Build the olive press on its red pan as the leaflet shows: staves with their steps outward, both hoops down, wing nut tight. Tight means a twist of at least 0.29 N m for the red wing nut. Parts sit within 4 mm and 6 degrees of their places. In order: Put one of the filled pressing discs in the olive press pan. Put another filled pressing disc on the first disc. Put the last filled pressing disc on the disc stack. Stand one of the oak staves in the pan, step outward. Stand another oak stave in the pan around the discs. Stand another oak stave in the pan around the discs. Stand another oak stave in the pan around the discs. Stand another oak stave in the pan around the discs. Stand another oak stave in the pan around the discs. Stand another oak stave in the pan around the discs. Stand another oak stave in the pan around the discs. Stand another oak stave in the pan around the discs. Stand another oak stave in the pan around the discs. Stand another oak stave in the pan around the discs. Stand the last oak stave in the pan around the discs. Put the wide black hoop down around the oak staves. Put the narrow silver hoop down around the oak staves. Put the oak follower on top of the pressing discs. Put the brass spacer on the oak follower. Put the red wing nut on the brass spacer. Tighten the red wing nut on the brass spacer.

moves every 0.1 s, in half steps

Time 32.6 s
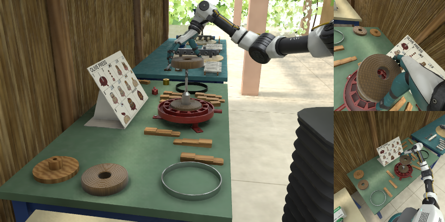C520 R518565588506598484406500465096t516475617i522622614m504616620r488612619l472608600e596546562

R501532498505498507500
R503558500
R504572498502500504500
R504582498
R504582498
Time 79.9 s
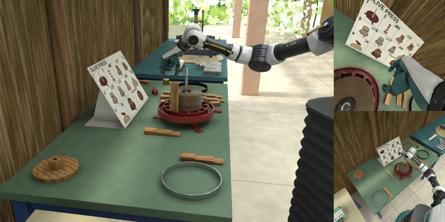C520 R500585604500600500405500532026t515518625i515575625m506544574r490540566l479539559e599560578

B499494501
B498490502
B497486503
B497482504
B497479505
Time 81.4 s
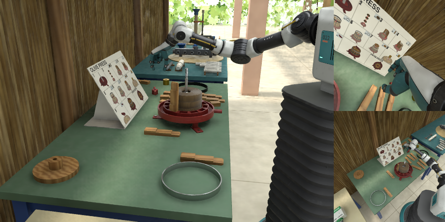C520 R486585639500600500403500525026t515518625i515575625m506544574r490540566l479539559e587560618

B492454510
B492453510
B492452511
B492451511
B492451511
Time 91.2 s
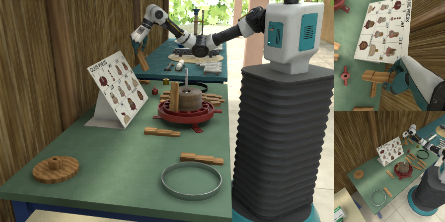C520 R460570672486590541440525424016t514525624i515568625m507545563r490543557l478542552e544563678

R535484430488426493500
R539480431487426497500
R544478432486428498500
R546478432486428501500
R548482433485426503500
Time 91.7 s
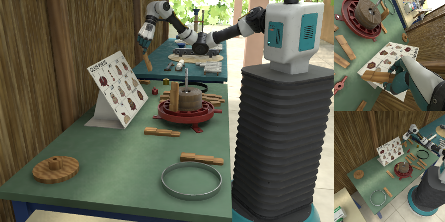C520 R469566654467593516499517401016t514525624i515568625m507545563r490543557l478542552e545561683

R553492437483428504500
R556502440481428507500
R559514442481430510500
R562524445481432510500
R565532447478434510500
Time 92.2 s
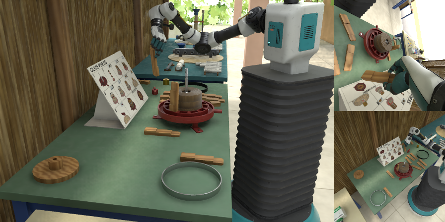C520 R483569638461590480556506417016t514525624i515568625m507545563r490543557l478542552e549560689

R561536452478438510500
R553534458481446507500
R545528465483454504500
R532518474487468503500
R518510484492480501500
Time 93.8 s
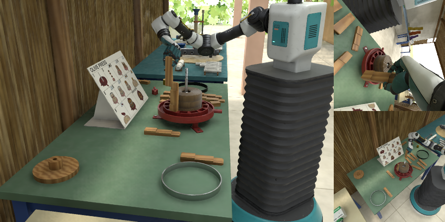C520 R502576624476582449590499456016t514525624i515568625m507545563r490543557l478542552e553564693

B456479551
B453477555
B453477555
B454478554
B456479551
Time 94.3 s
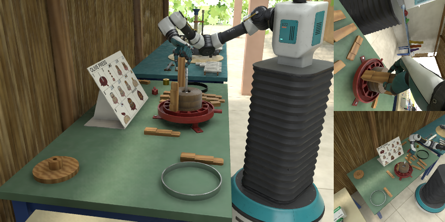C520 R517576619487582445597499476016t514525624i515568625m507545563r490543557l478542552e553565696

B461482545
B468485537
B475488529
B484493518
B493497508
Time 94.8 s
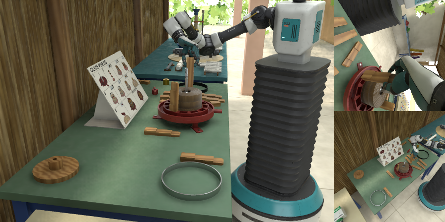C520 R526576619493582443599499486016t514525624i515568625m507545563r490543557l478542552e553565698

hold
hold
R501498498
hold
hold
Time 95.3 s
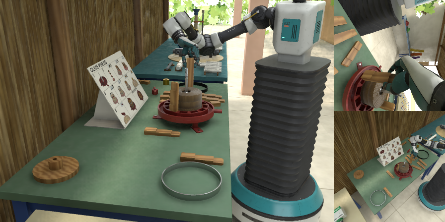C520 R525576618493582444599499486016t514525624i515568625m507545563r490543557l478542552e553565698

hold
Ri504479493l500500499
hold
hold
hold
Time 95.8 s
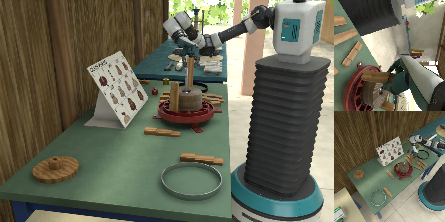C520 R526576618493582444599499486016t514525624i516568625m507545563r490543556l478542551e553565698

hold
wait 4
R498504490498502499500
R494514479498504499500
R494528466
R496534461
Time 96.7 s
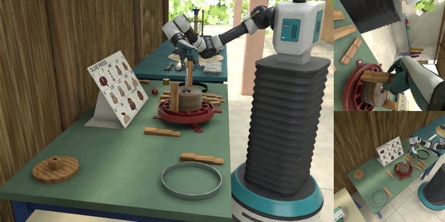C520 R524581613493582443599498485016t514525624i516568625m507545563r490543556l478542551e554568694

R497530463500500500500t503521495i502480494r499500499
R499518470
R500510479
R500504482
hold
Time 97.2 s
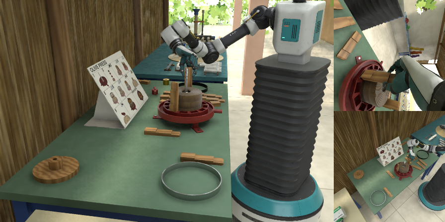C520 R523585606493582443599498485017t515525625i515568625m507545563r490543556l478542551e556573683

R504498495
hold
hold
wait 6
R503498500
R501500496
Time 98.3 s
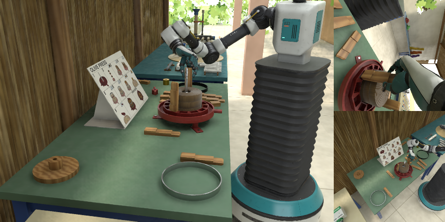C520 R523586606493582443599498485017t515525625i515568625m507545563r490543556l478542551e556574683

R501502496500502503500
R503504497
R503506500
R503508500
R503508500
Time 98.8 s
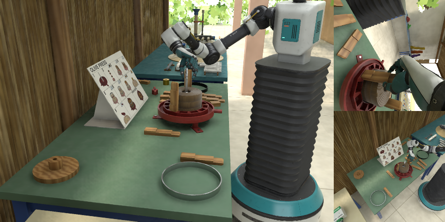C520 R523588606491582443599499484017t515525625i515568625m507545563r489543556l478542551e557575682

R503508500
R503506500
R504506501
R504508501
R503508500
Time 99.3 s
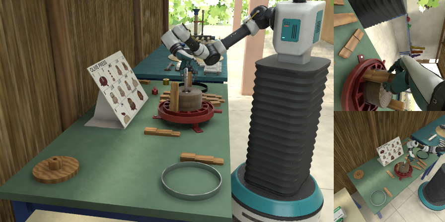C520 R523591606491582443599499484017t515525625i515568625m507545563r490543556l478542551e558576683

R503508500
R503508500
hold
R502500501
R502500501
hold
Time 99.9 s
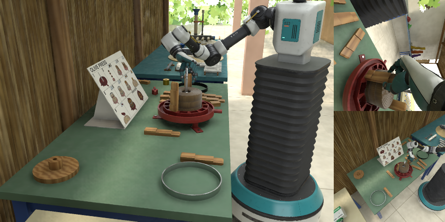C520 R523593606491582443599499484017t515525625i514568625m507545563r490543556l478542551e559577682

hold
Rt501512497i501488497
Rt500501500i500499500
Rt500498500i500502500
Rt501496500i501504500
Rt501492500i501507500m500499502r500499502l500499501
Ri500507500m500499506r500499504l501499504
Rt500496500i500503500l501498506
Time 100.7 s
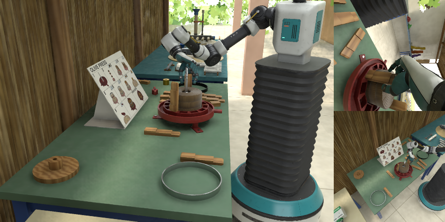C520 R522593606491582443599499484029t515517625i515577626m507544566r490542559l478541553e559577682

Rm500500506r500499506l500500504
R504488501t500501500m499500506r500500504l500500502
R505470504r500501503l500500502
R504446508m500500503r500500502
R505420509
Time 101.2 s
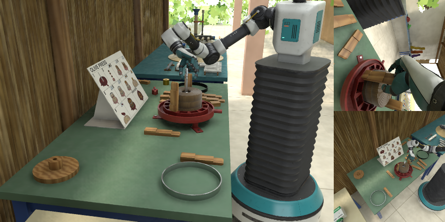C520 R523586607491582443599499484028t515517625i515576626m506544574r490541564l478540558e557575683

R505410509t500501500i500499500l501500501
R505414507r500499501l501500501
R508436506501506498500
R516468506505514497500r500499501
R525500511511524496500r500500501l500499501
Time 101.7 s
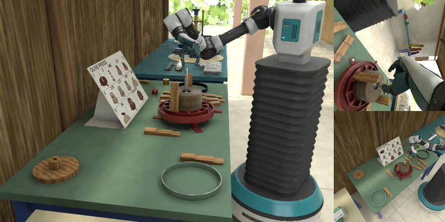C520 R525572609489584446597499477027t515518625i515575626m506544574r490540565l479540559e553568685

R534526515517536496500
R543540520518546494500
R549546523521552491500
R552550525520554488500
R549552525520554485500
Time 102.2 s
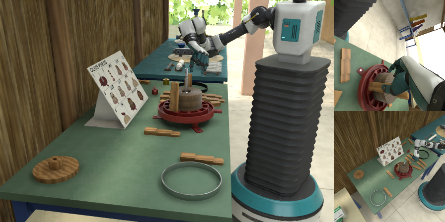C520 R535584615477592469579499439027t515518625i515575626m506544574r490540566l478539559e558570704

R548552524518554484500
R546548523516554484500
R546548523513552482500
R543548523511552481500
R543550523510552479500
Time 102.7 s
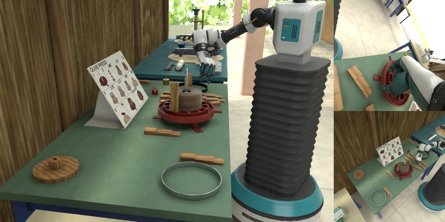C520 R546597622483598491543499410027t515518625i515575626m506544574r490540566l478539559e564568719

R543550523511554478500
R542548522508550478500
R536542520505546481500
R528534516502536486500
R521522510501524490500
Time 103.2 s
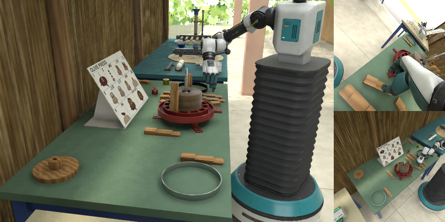C520 R555608628498600499505500400027t515518625i515575626m506544574r490540566l478539559e572568729

R513512506501514493500
hold
hold
hold
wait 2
R501500496
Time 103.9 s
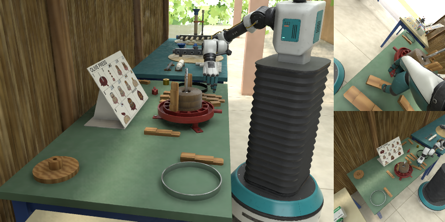C520 R556610629501600500501500400027t515518625i515575626m506544574r490540566l478539559e573568730

hold
R501500496
hold
hold
hold
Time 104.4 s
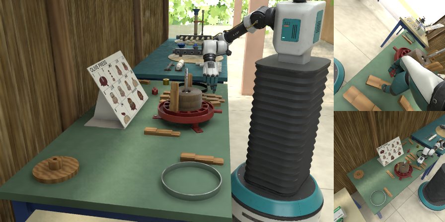C520 R556610628501600500501500400027t515518625i515575626m506544574r490540566l478539559e574570730

B499501496
B496507483
B493514465
B490519451
B489521445
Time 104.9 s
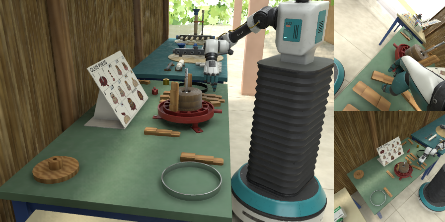C520 R559610637501600500492500400027t515518625i515575626m506544574r490540566l478539559e587570736

B489520449
B492516461
B496508479
hold
hold
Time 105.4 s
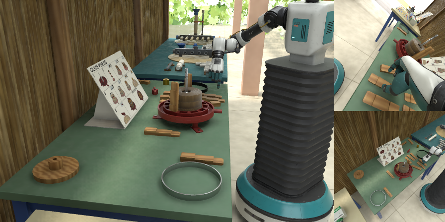C520 R566610648500600500480500402027t515518625i515575626m506544574r490540566l478539559e604569743

hold
hold
hold
hold
hold
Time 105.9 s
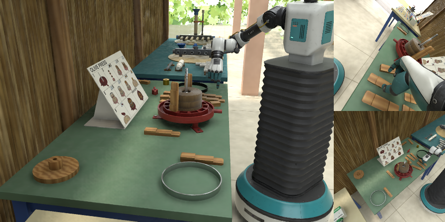C520 R565610648500600500480500402027t515518625i515575626m506544574r490540566l478539559e604570743

hold
hold
hold
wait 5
R501500496
R501518496
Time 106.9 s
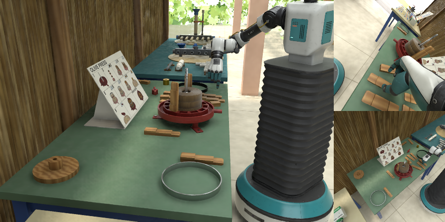C520 R565610648501600500480500402027t515518625i515575626m506544574r490540566l478539559e604570743

R501538496
R503556497502500501500
R504564495
R504558495
R503546497
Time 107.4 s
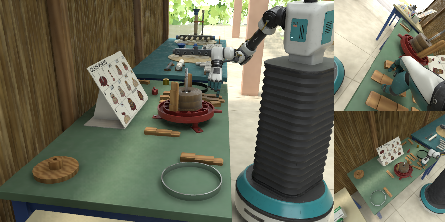C520 R565623647500600500480500402027t515518625i515575626m506544574r490540566l478539559e617589732

R501536498
R503528500
R501516498
R501504498
hold
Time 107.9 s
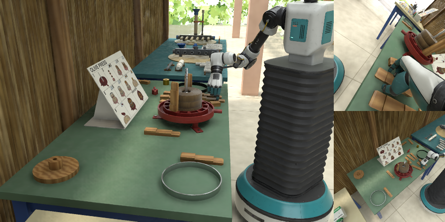C520 R565630647500600500480500402026t515518625i515575626m506544574r490540566l478539559e622593729

Rt500506500i500495500
hold
Rt500506500i500495500
Rt500505500i500495500
Rt500501500i500494500
Rt500504499i500496499
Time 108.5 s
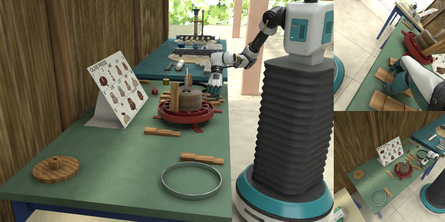C520 R565630647500600500480500402018t515523625i515569626m507544574r490540566l478539559e622593729

Rt500506498i500495498m500500497r500500497l501501498
Rt500509498i500494498
Rm500500497r500500497l501500497
Rt500507499i501493499m500500497r500500497l500500498
Rm500500497l500500498
hold
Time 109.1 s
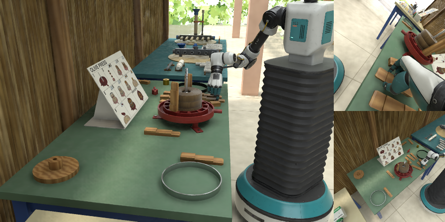C520 R565630647500600500480500402017t515525624i515569625m507544569r490540562l479540556e622593729

R500488497m500500498r500501498l500501498
R498468499
R492448501
R482434503
R471430504500500497500
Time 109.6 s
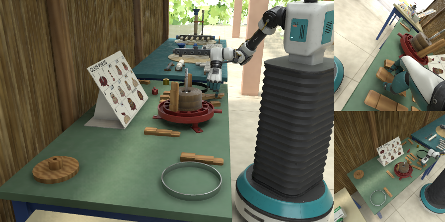C520 R563621648500600500480500402017t515525625i515569625m507544567r490541560l478541554e614585734

R462430505
R454438506
R445446506
R437456510
R433466512
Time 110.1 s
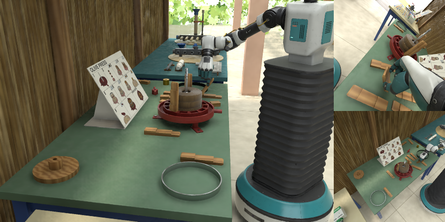C520 R551607650501600500480501402017t515525625i515569625m507544567r490541560l478541554e596565741

R434474510498500499500
R445482509498500496500
R461490506498500490500
R479494503497500482500
R493496499496500476500
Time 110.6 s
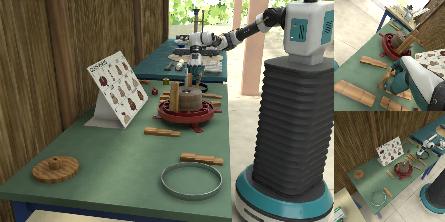C520 R539603653509600498480500402017t515525625i515569625m507544567r490541560l478541554e591567735

R498496499496500476500
R501496498497500482500
R500496500498500490500
hold
R503498500
